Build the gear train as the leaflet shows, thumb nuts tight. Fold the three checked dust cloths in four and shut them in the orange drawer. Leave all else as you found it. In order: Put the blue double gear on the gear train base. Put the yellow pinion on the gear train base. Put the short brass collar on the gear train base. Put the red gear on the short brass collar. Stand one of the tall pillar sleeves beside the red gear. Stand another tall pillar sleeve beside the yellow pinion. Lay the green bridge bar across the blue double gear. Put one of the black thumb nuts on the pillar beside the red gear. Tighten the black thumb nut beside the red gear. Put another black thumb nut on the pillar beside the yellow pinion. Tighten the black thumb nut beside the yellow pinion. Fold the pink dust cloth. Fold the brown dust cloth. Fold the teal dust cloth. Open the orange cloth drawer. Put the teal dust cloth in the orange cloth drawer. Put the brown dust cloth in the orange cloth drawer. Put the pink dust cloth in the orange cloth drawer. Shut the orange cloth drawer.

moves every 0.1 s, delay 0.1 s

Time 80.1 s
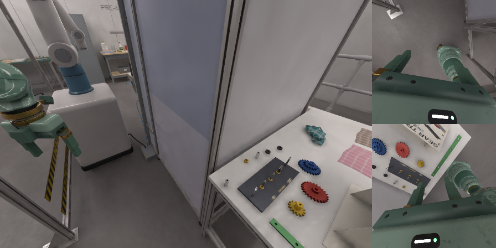C535 R622567289500600500484500401050e642547231 L406583318500600500600500500110e387500256 E500535

B532520497
B532519497
B531519496
B529518496
B527517497
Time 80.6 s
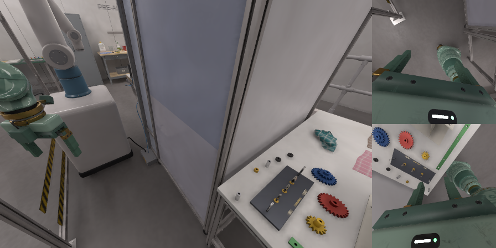C535 R622567289500600500484500401050e642547231 L406583318500600500600500500110e387500255 E500535

B526516497
B525515497
B523514497
B521513498
B520512498
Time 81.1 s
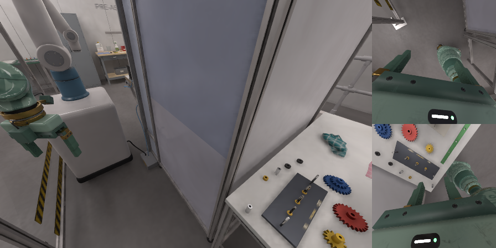C535 R622567289500600500484500401050e642547230 L406584318500600500600500500110e387500255 E500535

B518511498
B516510498
B514509498
B512507498
B509506499
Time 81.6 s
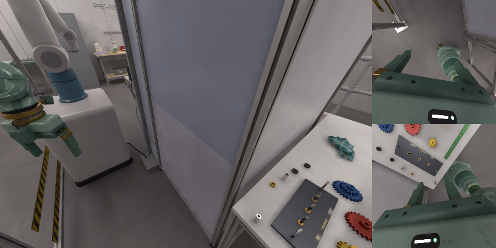C535 R622567289500600500484500401050e643547230 L406584318500600500600500500110e388500254 E500535

B507505499
B506503499
hold
B501501500
hold
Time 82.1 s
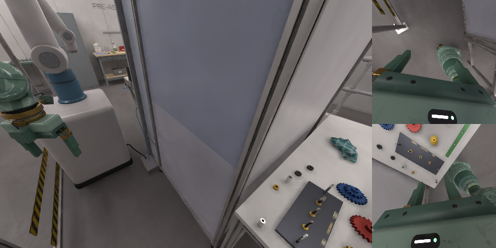C535 R622567289500600500484500401050e643547229 L406584318500600500600500500110e388500254 E500535

hold
hold
hold
hold
hold
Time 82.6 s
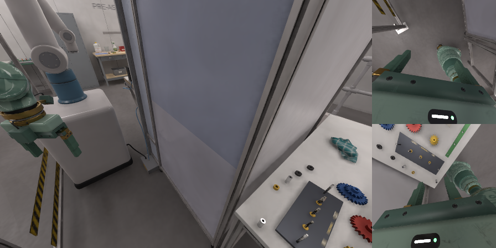C535 R622567289500600500484500401050e643547229 L406583318500600500600500500110e388500254 E500535

hold
hold
hold
E496501
E479504
E450510
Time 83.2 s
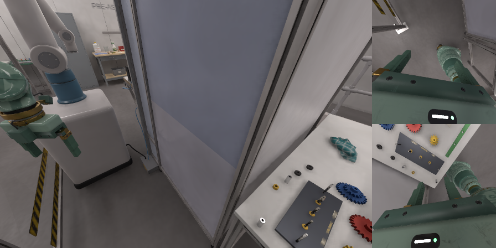C535 R621567291500600500486500401050e643547232 L404583316500600500600500502110e387500252 E499535

E415518
E385524
E363529
E354531
E358530
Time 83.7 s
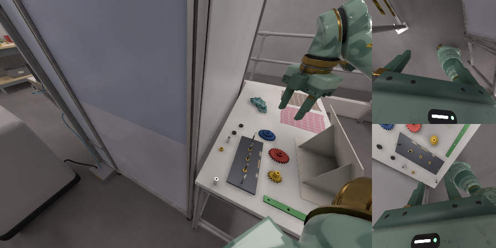C542 R566564345500600500542500409050e617544307 L370580248500600500583500556110e392497185 E466542

E377526
E406519
E443512
hold
hold
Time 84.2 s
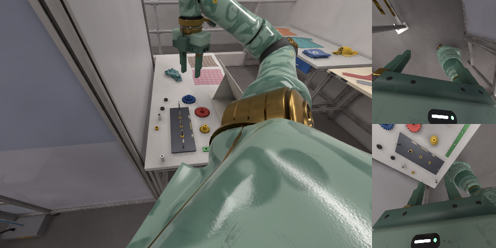C548 R504561361500600500579500438050e567542350 L375578185500600500548500588110e423494138 E439548

hold
hold
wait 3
B504497500
B510491501
B517485501
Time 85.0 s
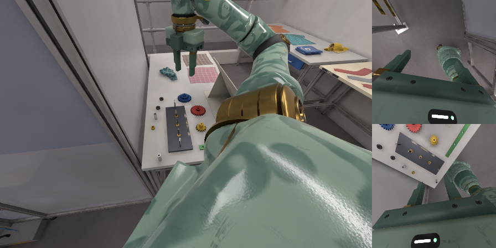C548 R503561361500600500579500439050e564542353 L376578184500600500547500588110e423494139 E438548

B522480502
B526477502
B527475502
B526477502
B522480502
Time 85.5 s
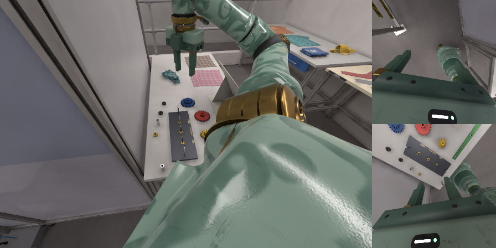C548 R503561361501600500579500439050e565542353 L376578184500600500547500588110e424494139 E438548

B517485501
B510490501
hold
hold
hold
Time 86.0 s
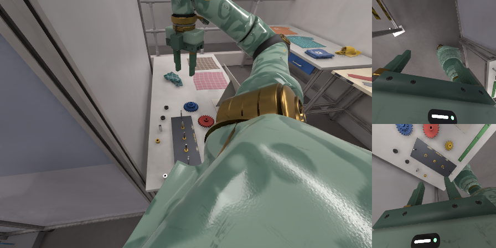C548 R503562361501600500579500439050e565542351 L376578184500600499547501588110e424494137 E438548

hold
hold
hold
hold
hold
